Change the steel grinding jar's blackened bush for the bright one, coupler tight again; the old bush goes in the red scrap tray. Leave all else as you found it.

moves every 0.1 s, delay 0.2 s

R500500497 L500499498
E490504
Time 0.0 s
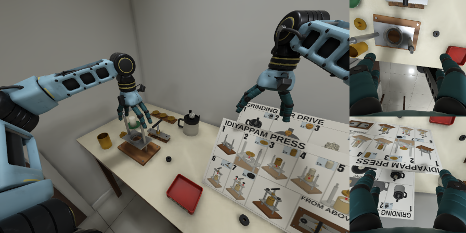C533 R567545336500600500410500544112t519434631i519566631m481566631r481434631e562518264 L452567357500600500590500456112t519566631i519434631m481434631r481566631e397530306 E525533

E464515
L501499499 E432528
E406539
E398542
E412536
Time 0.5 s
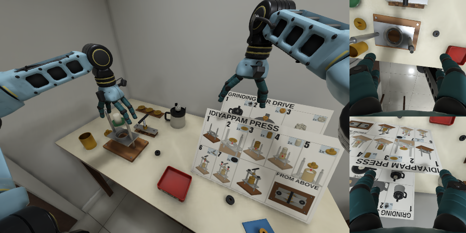C537 R547544348500600500404500528112t519434631i519566631m481566631r481434631e555517277 L430566349500600500596500472112t519566631i519434631m481434631r481566631e386529289 E516537

E443523
hold
hold
hold
hold
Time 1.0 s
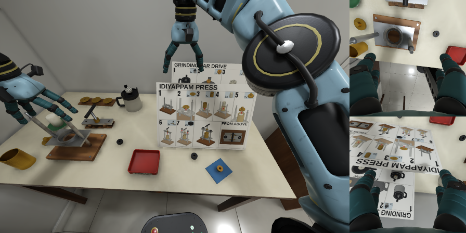C545 R502541362500600500400500491112t519434631i519566631m481566631r481434631e534514298 L392563320500600500600500508112t519566631i519434631m481434631r481566631e372526249 E495546

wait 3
R502497498e499499501 L501497499
R502493498e499495501 L501492499e500492501
R502486498e499488501 L501486499e500486501
R502480498e498482501 L501479498e500480501
R502474498e496479501 L501473498e501474501
R501469498e488482501 L501467499e501471502
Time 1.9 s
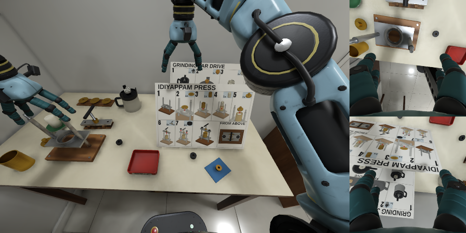C546 R501541362500600500400500491112t519434631i519566631m481566631r481434631e534514298 L392563320500600500600500509112t519566631i519434631m481434631r481566631e372526248 E494546

R501467498e485483502 L501465499e502469502
R501467498e488481501 L502466499e501469502
R502469498e494476501 L501469499e501469502
R502469498e496474501 L502468499e501469502
R502469498e498472500 L501468499e501469501
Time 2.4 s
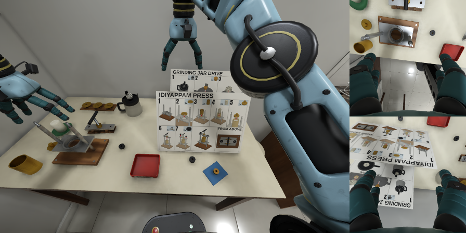C546 R501540362500600500400500491112t519434631i519566631m481566631r481434631e531517298 L392562320500600500600500509112t519566631i519434631m481434631r481566631e372526248 E494546

R502470498e499471500 L501469499e501469501
R502470497e501470500 L501470499e501469501
R502470497e500471500 L501470499e501470501
R502470497e500472500 L502469499e501470501
R502471498e499472500 L502469499e501470501
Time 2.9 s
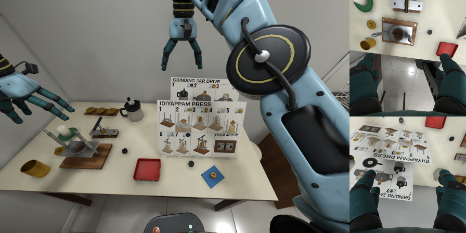C546 R501540362500600500400500491112t519434631i519566631m481566631r481434631e530517298 L392562320500600500600500509112t519566631i519434631m481434631r481566631e372526248 E494546

R502470498e499473501 L501469499e501469501
R502471498e501470500 L501470499e500470501
R502470497e499471500 L501469498e501469501
R502471497e500471500 L501470498e501470501
R502471497e499472500 L502470498e501470501
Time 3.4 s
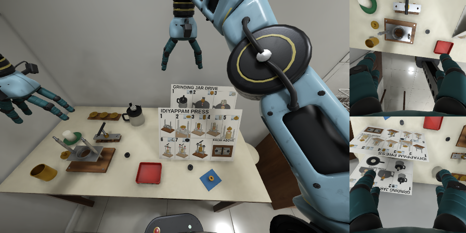C546 R501540362500600500400500491112t519434631i519566631m481566631r481434631e530517298 L392562320500600500600500509112t519566631i519434631m481434631r481566631e372526248 E494546

R502472498e501472501 L502470499e501471502
R502473498e505468500 L502472499e500471502
R502476498e513462500 L501475499e500472501
R502481497e513468500 L501481499e500476500
R502487497e508480499 L501487499
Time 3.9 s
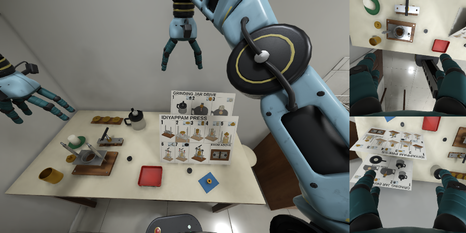C546 R501540362500600500400500491112t519434631i519566631m481566631r481434631e530517298 L392562320500600500600500509112t519566631i519434631m481434631r481566631e372526248 E494546

R502493497e502492500
Re499499500
hold
hold
L502498498
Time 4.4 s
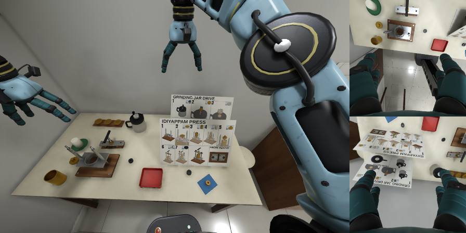C546 R501542362500600500400500491112t519434631i519566631m481566631r481434631e534514298 L391564320500600500600500509112t519566631i519434631m481434631r481566631e372526248 E494546

hold
hold
B503504499
B509511497
B516519495
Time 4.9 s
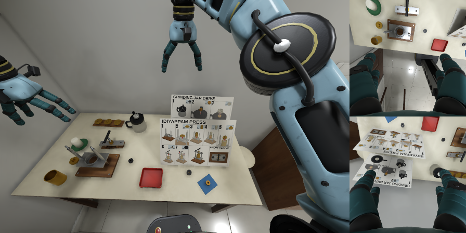C546 R501541362500600500400500491112t519434631i519566631m481566631r481434631e534514298 L392563319500600500600500509112t519566631i519434631m481434631r481566631e372526247 E494546

B523527493
B529534491
B534540489
B538545488
B541548487
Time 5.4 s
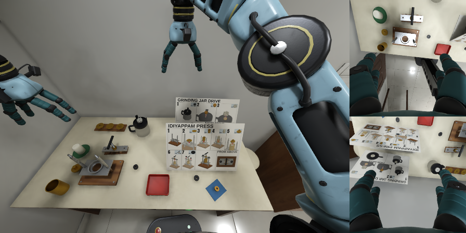C546 R501542362500600500400500491112t519434631i519566631m481566631r481434631e535515297 L391563320500600500600500509112t519566631i519434631m481434631r481566631e374526246 E494546

B543550487
B543551487
B543551486
B541549487
B538545488
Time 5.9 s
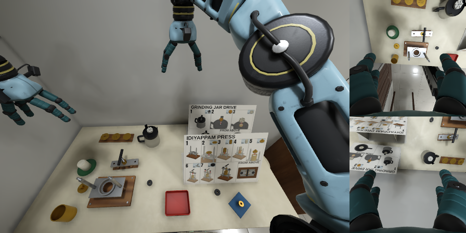C546 R501542362500600500400500491112t519434631i519566631m481566631r481434631e536514296 L392564320500600500600500509112t519566631i519434631m481434631r481566631e375526245 E494546

B534540489
B530534491
B524528493
B517520494
B510512496
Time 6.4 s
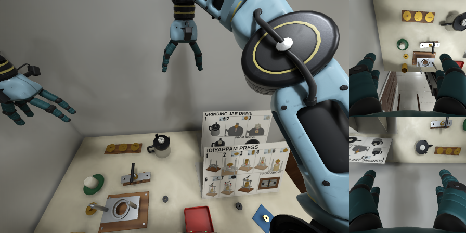C546 R501541362500600500400500491112t519434631i519566631m481566631r481434631e537514296 L392564319500600500600500509112t519566631i519434631m481434631r481566631e375526245 E494546

hold
hold
hold
hold
hold
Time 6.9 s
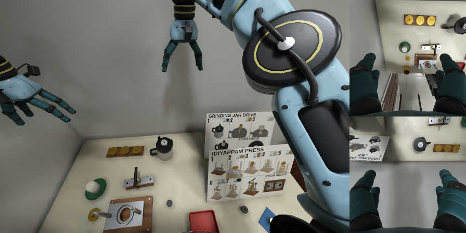C546 R501541362500600500400500491112t519434631i519566631m481566631r481434631e535514298 L392563319500600500600500509112t519566631i519434631m481434631r481566631e372526247 E494546

hold
hold
hold
hold
hold
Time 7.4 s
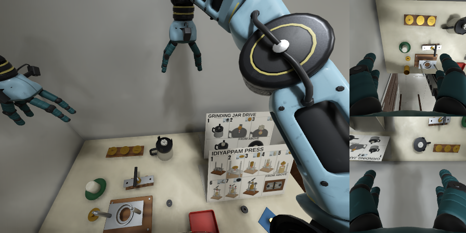C546 R501542362500600500400500491112t519434631i519566631m481566631r481434631e534514298 L392564319500600500600500509112t519566631i519434631m481434631r481566631e372526247 E494546

hold
hold
R499510497500501500500t500508500i500492500m500492500r500508500 L506508501498496498500t500492500i500508500m500508500r500492500
R497521494500502500500t500512500i500488500m500488500r500512500 L513518503496491495500t500488500i500512500m500512500r500488500
R494537491500504500500t500511500i500489500m500489500r500511500e530492501 L522534506493484490500t500489500i500512500m500512500r500488500
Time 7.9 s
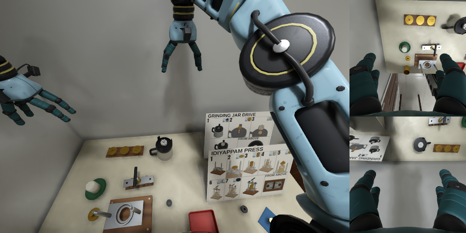C546 R501542362500600500400500491112t519434631i519566631m481566631r481434631e534514298 L392564320500600500600500509112t519566631i519434631m481434631r481566631e372526247 E494546

R490551488500506501500t500511499i500490499m500490499r500511499 L529546509491478486500t500489500i500511500m500511500r500489500e502511520
R486562486500507501500t500511500i500489500m500489500r500511500 L534557512488473483500t500489500i500511500m500511500r500489500e501520523
R484569485500507501500t500511500i500489500m500489500r500511500 L536564513487470481500t500489500i500511500m500511500r500489500e501525525
R483573484500507501500t500512500i500488500m500488500r500512500 L538568513487468480500t500489500i500511500m500511500r500489500e502525524
R483574484500508501500t500512500i500489500m500489500r500511500 L539569513487467479500t500489500i500511500m500511500r500489500e504523524
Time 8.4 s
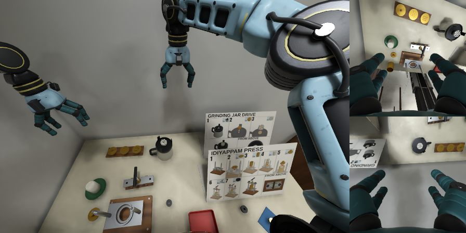C546 R496560359501600500400501498079t519453631i519548631m481548631r481452631e543511299 L401580323517598490593488535079t519547631i519452631m481452631r481548631e372529253 E494546

R483575483500508501500t500512500i500489500m500489500r500511500 L540569513487467479500t500489500i500511500m500511500r500489500
R484575484500508501500t500505500i500489500m500489500r500511500 L540569513487467480500t500488500i500511500m500511500r500489500
R484575484500508501500t500505500i500495500m500495500r500505500 L540569513487467480500t500493500i500512500m500512500r500488500e505537520
R483575485500508501500i500495500m500495500r500505500 L540569512486466480500t500494500i500505500m500505500r500495500e506540519
R483575485501508500500t500507499i500491498m500491498r500509498 L540570512486466479500i500506500m500506500r500494500
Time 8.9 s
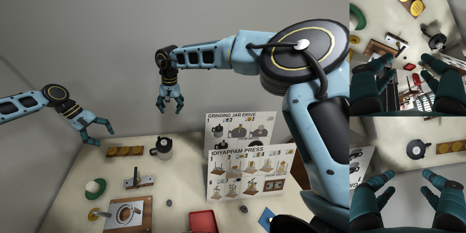C546 R489590353500600500400500509048t519468631i519533631m481533631r481468631e545516302 L418607328548586486563477574046t519530631i519467632m481467632r481533632e374538263 E494546

R483574485501508500500t500501500i500498500m500498500r500502500 L540570512487466480500t500495499i500506499m500506499r500494499
R484571485501507501500 L540571512487466480500t500490497i500515496m500515496r500485496e513555512
R485565486501507501500 L539570512487466480500t500500499i500501500m500501500r500499500e515564505
R488553489i500501500m500501500e485537506 L538567510487467481500t500503501e518568500
R491540492501504501500 L535562509488470483500e521567495
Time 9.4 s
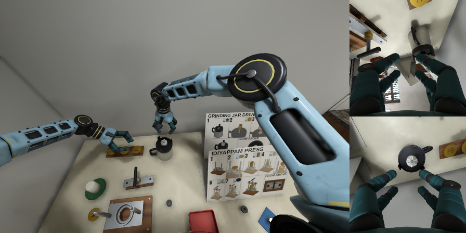C546 R482620348501600500402501520041t519472631i519528631m481528631r481472631e537528306 L435635334574567498518484597024t519520630i519480630m481480630r481520630e378556270 E494546

R495524495 L529551507491475486500e521557492
L522539505493480489500r500501500e519545493
R500503498500501500500 L513524502496487493500e513528495
R501500498 Le507515496
hold
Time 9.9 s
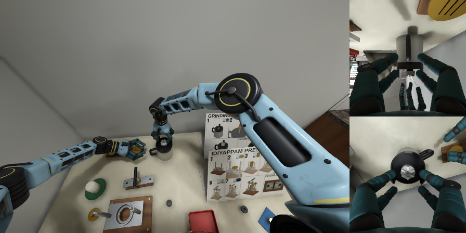C546 R479633345500600500403500524041t519471631i519529631m481529631r481471631e533538307 L447656338584551516482499598034t519525631i519475631m481475631r481525631e386580269 E494546

hold
hold
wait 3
R502499498 L502499498
R503499498
hold
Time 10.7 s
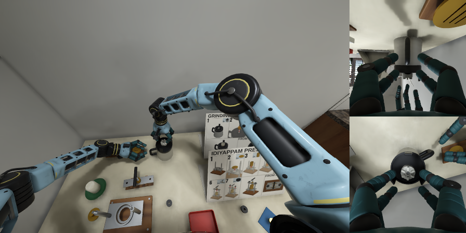C546 R479633345500600500403500525041t519471631i519529631m481529631r481471631e533539307 L448658338585550520477500597034t519525631i519475631m481475631r481525631e387583268 E494546

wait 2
R501499499
hold
R501504499t500503499i500496499m500496499r500504499 L505500500500499501500t500497499i500505499m500505499r500496499
R500513500t500507499i500490498m500490498r500511498 L511504502500498501500t500493498i500510497m500510497r500490497e506507501
R500522500t500503499i500496499m500496499r500505499e498523502 L517507503t500497499i500504499m500504499r500496499e510511502
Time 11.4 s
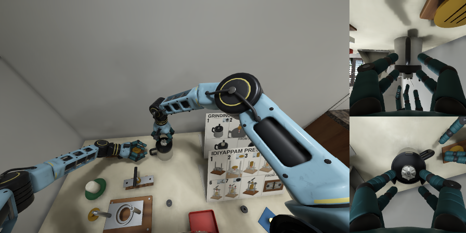C546 R479633345500600500403500525041t519471631i519529631m481529631r481471631e533538307 L448658338585550520477500597034t519525631i519475631m481475631r481525631e387583268 E494546

R499527501t500499501i500502501m500502501r500498501e500530502 L520510504t500501501i500498501m500498501r500502501
R500528500t500497501i500504501m500504501r500495501e501533503 L520510504500499500500
R501526500e501529500 L520510504
R501520499 L515508503i500498500m500498500
R501512499 L510504501
